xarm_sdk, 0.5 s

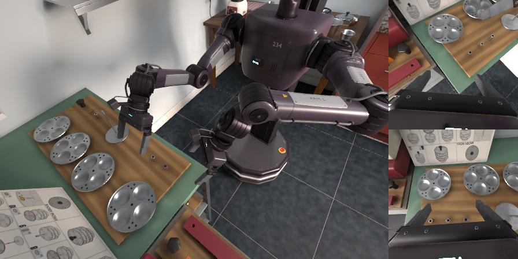R 764 -117 959, 58 9 -81, 16 -99 0, 110. L 660 96 928, 46 -32 -83, -57 -82 0, 110. Base. Camera 833 333 1460, -39 -50 -77, -71 70 -9
right.set_servo_cartesian([764.2, -116.6, 958.8, 179.7, -36.1, 9.2])
right.set_gripper_position(850)
left.set_servo_cartesian([659.7, 96.4, 928.1, -179.9, -34.0, -35.0])
left.set_gripper_position(850)
base.move(0.0, 0.0, 0.0)

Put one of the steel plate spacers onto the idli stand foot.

right.set_servo_cartesian([766.1, -117.8, 957.1, 179.9, -36.0, 9.1])
left.set_servo_cartesian([661.3, 96.1, 926.6, -179.9, -33.8, -35.0])
base.move(61.8, -21.5, -5.8)
